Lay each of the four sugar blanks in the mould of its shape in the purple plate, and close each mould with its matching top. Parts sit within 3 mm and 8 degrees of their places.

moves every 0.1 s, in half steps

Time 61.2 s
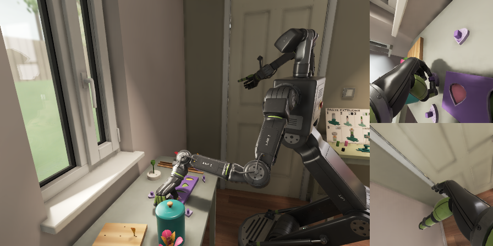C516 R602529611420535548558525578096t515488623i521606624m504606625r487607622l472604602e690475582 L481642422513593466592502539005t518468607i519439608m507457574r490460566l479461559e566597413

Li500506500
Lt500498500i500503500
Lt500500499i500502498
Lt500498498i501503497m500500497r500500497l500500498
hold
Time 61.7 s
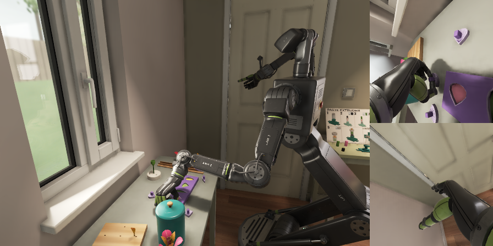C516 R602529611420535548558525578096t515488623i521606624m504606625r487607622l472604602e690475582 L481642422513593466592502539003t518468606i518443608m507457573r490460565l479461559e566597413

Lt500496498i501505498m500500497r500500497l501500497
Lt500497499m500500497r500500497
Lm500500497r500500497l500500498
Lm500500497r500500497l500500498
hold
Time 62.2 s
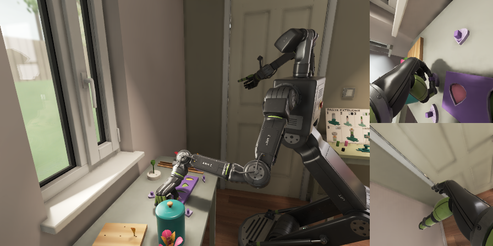C516 R602529611420535548558526578096t515488623i521606624m504606625r487607622l472604602e690475582 L481642422512593466592502539002t518467606i519443608m507457568r491460561l479461555e566597413

L500494500m500500497r500499498l500499498
L500486503500502500500
L504462508500508500500
L509438519502514501500m500499499r499499499l500499499
L518430540502520501500
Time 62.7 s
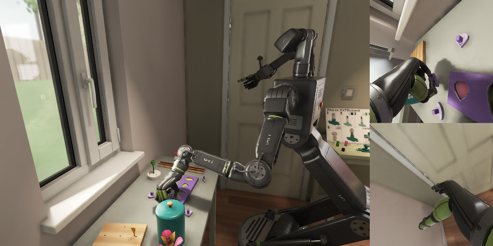C516 R602529611420535548558525578096t515488623i521606624m504606625r487607622l472604602e690475582 L481634424510593466594502534002t518466606i519443609m507456565r490459558l479459553e566595410

L529436566503528500500
L536458586503534500500r500499499e503496492
L537478594502534501500
L539490596502534501500
L539494598501536498500
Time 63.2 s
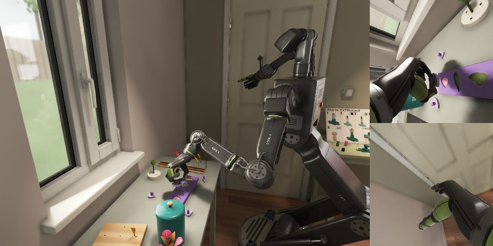C516 R602529611420535548558526578096t515488623i521606624m504606625r487607622l472604602e690475582 L490624446499594466600503504002t518466606i519443609m507456564r490458557l478459552e567595410

L539500598500536500500
L539506598500536500500
L539514596500534500500
L535524588497530500500e495514526
L528534567497522500500e499512522
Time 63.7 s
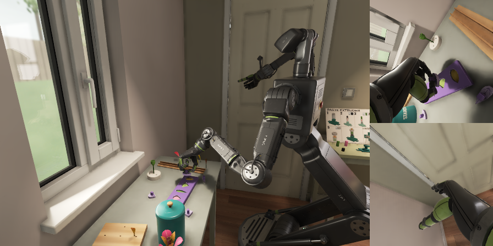C516 R602529611420535548558526578096t515488623i521606624m504606625r487607622l472604602e690475582 L500627473488593466596503472002t518466606i519443609m507456564r490458557l478459552e566599417

L520540544500516500500
L511534523
L504522508
L500510500
L500502497500502500500
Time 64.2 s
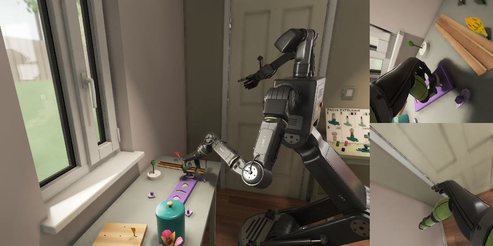C516 R602529611420535548558526578096t515488623i521606624m504606625r487607622l472604602e690475582 L503635479485593467594502465002t518466606i519443609m507456564r490458557l478459552e568601419

hold
hold
hold
L500502500498500503500
L498508499495500506500
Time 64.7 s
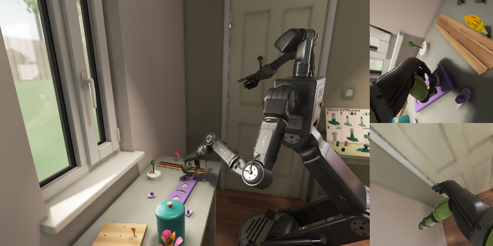C516 R602529611420535548558526578096t515488623i521606624m504606625r487607622l472604602e690475582 L503636479483592466593504464002t518466606i519443609m507456564r490458557l478459552e568601419

L498514499495502506500
L498514499
L500512500499500502500
L500510500
hold
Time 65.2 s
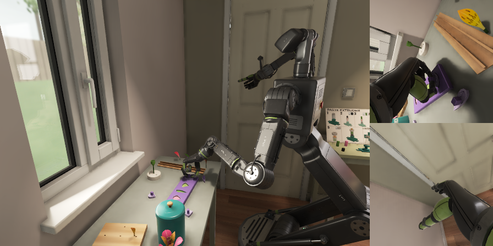C516 R602529611420535548558526578096t515488623i521606624m504606625r487607622l472604602e690475582 L503638479480591464593506463002t518467606i519443608m507456564r490458557l478459552e569602419

hold
hold
L500504497499498494500
L501504498502498491500
L498504499503498492500
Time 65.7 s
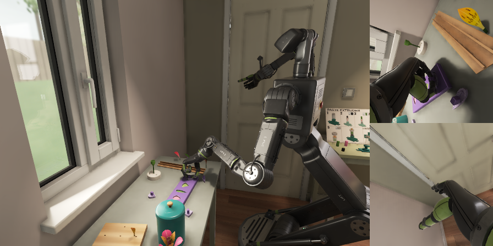C516 R602529611420535548558526578096t515488623i521606624m504606625r487607622l472604602e690475582 L503639479484592465593502464002t518467606i519443608m507456564r490458557l478459552e569602419

L500504500501498496500
L500506500
L500508500
hold
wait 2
Lt500499500i500503499
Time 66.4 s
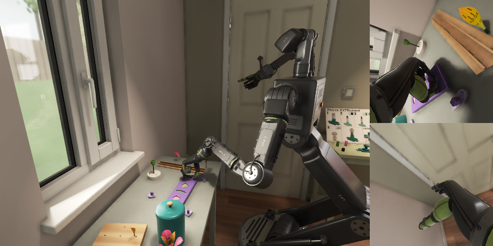C516 R602529611420535548558526578096t515488623i521606624m504606625r487607622l472604602e690475582 L503640479485593465594501465002t518466606i518443608m507456564r490458557l478459552e569602420

Lt500499500i500501500
Lt500503501i500498500
Lt500505501i500496500
Lt500506500i499492500m500500502r500500502l500500502
Lt500505500i499492500m500501506l500500503
Lt500504500i499493500m500500506r500501506l501502505
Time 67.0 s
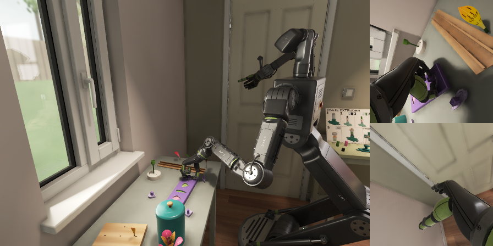C516 R602529611420535548558526578096t515488623i521606624m504606625r487607622l472604602e690475582 L503640479486593465594501465011t517473606i518436607m507457568r490458559l478459555e569602420

Lm500500506l501502504
Lt500499500i500500501m499500505r500501505l501501504
Lt500496500i500504500m500500501r500500501l500500501
Lt500496499i500505499m500500497r500500497l500500497
Lr500500497l501500497
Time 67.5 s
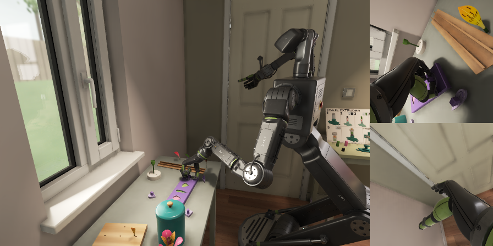C516 R602529611420535548558526578096t515488623i521606624m504606625r487607622l472604602e690475582 L503640479486593465594501465008t517470605i518438606m506456571r490459562l479461557e569602420

Lt500498500i500502500m500500497r500500497
Lm500500497r500500497l501499498
L500496500m500500498r500500498l500500498
L500488500t501502501i500498501m500500502r500500502l500500501
L494466495506500499500t500504501i499495501m500500505r500502503
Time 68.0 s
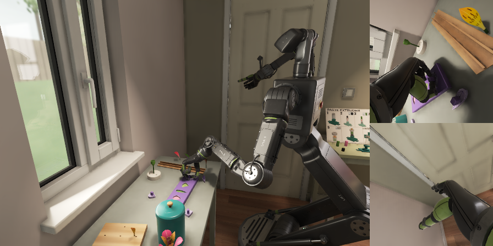C516 R602529611420535548558526578096t515488623i521606624m504606625r487607622l472604602e690475582 L503639479486593465594501465007t517470606i518438607m507457569r490460561l479461555e569602420

L482438487514502495500i499495501m500500506r500500506
L464432471520502490500r500499504l500500502
L440446456525502489500t500501500r500499503
L424466444529502487500l500500502
L416482439532502486500l500500502
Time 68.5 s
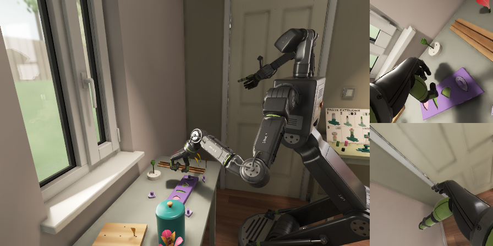C516 R602529611420535548558526578096t515488623i521606624m504606625r487607622l472604602e690475582 L488625469495599487593500463012t517472606i517434608m507457574r490460566l479461558e563594411

L415492437534502488500
L416498439533502489500
L417506441532502491500
L418514442532502491500
L431524452526502492500
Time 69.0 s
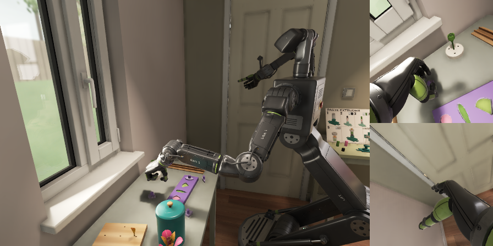C516 R602529611420535548558525578096t515488623i521606624m504606625r487607622l472604602e690475582 L465627453506598518592501461012t517473606i517434608m507457574r490460566l479461559e556587408

L452536465518502496500
L473538480510500497500
L490528493
L500514500
hold
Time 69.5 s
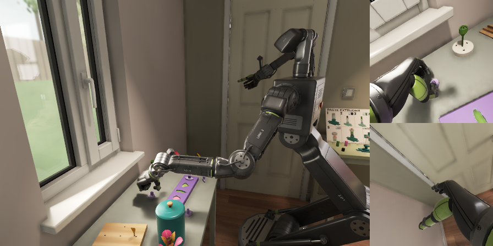C516 R602529611420535548558525578096t515488623i521606624m504606625r487607622l472604602e690475582 L460635450508597524592502461012t517473606i517434608m507457574r490460566l479461559e551586413

L503500500500500500500
hold
hold
hold
L502504501
L502512501499500502500
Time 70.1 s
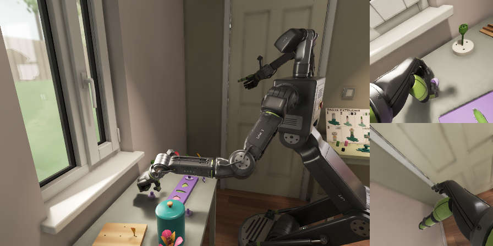C516 R602529611420535548558525578096t515488623i521606624m504606625r487607622l472604602e690475582 L460636450508597524592502461012t517473606i517434608m507457574r490460566l479461559e551587413

L500518500
L500520500
L502520501
L502518501
L500510500
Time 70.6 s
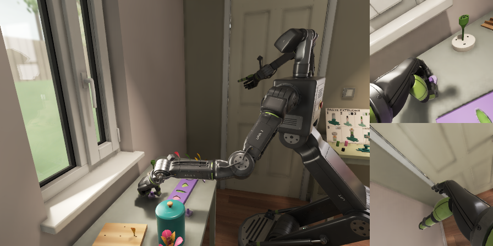C516 R602529611420535548558525578096t515488623i521606624m504606625r487607622l472604602e690475582 L460642449508597524592502461012t517473606i517434608m507457574r490460566l479461559e551588415

L502502501
L502500501
hold
hold
Lt500495500i500505500
hold
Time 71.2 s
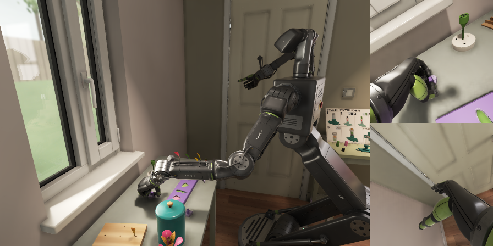C516 R602529611420535548558525578096t515488623i521606624m504606625r487607622l472604602e690475582 L460642449508597524592502461009t517470606i518436608m507457574r490460566l479461559e551588416

Li500505500
Li500505500
Lt500499500i500505500
Lt500498500i501505500
Lt500499500i500501500
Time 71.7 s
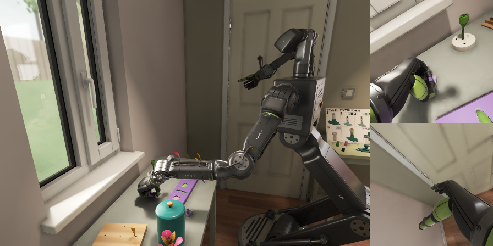C516 R602529611420535548558525578096t515488623i521606624m504606625r487607622l472604602e690475582 L460642449508597524592502461003t517467607i518442609m507457574r490460566l479461559e551588416

Lt500499498i500502498m500500499r500500499l500500499
Lt501498498i501503498m500500497r500500497l500500497
hold
Lt501497499i501504498m500500497r500500497l501499497
Lt500497499m500500497r500500497
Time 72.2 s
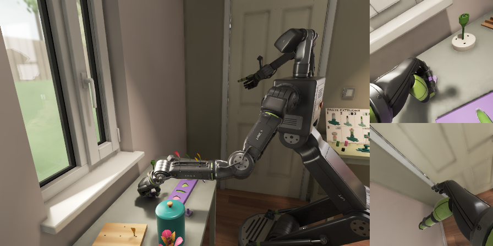C516 R602529611420535548558525578096t515488623i521606624m504606625r487607622l472604602e690475582 L460642449508597524592502461002t518466606i519442608m507456571r491460563l479460556e551588416

Lm500500497l501499498
L502496501m500500497r499500497l500500498
L502492501
L502486501i500505498m500500497r500499498l500500498
L503464500
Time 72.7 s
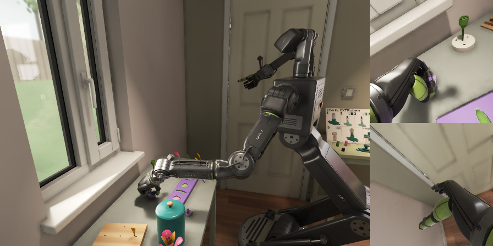C516 R602529611420535548558525578096t515488623i521606624m504606625r487607622l472604602e690475582 L460641450508597524592502461002t518466606i519442608m507456567r490460559l479459553e551588415

L510444497
L528430493m500499499r500499499l500499499
L548430488
L571454480500498500500
L587482477501496498500
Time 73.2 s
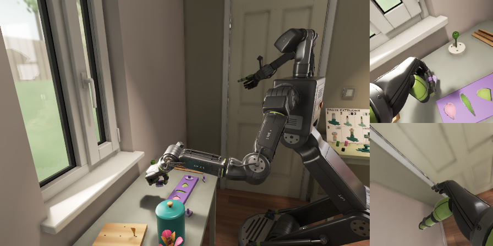C516 R602529611420535548558525578096t515488623i521606624m504606625r487607622l472604602e690475582 L472625446507597524592503462002t518466606i518442608m507455565r490458558l478458552e560586403

L591502477501494498500
L585516478501494498500
L562532483
L534542490500498500500
L517536497
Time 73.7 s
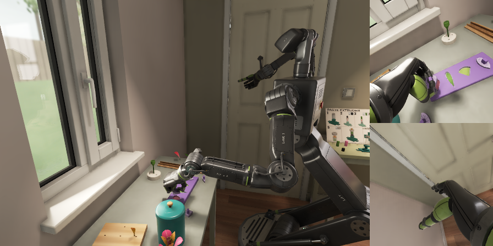C516 R602528611420535548558525578096t515488623i521606624m504606625r487607622l472604602e690475582 L489633441506597525594503466002t518466606i518442608m507455565r490458558l478458552e579590397

L504522501
hold
hold
L500498503
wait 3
L500504500
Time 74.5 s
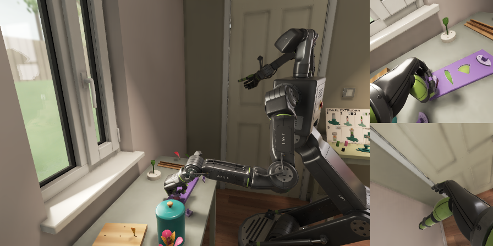C516 R602528611420535548558525578096t515488623i521606624m504606625r487607622l472604602e690475582 L489635441506597525594503465002t518466606i518442608m507455565r490458558l478458552e580591398

L500510500499502502500
L500514500
L500514503499500502500
L500512503
L500510500
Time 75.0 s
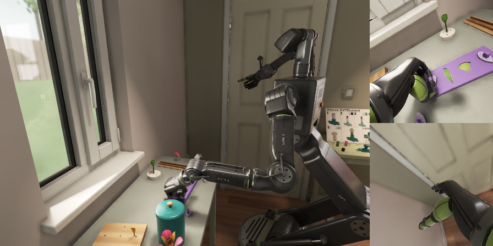C516 R602528611420535548558525578096t515488623i521606624m504606625r487607622l472604602e690475582 L489638441505597524594503465002t518466606i518442608m507455565r490458558l478458552e580592399

hold
hold
hold
Lt500499500i501503499
Lt499500500i500501500
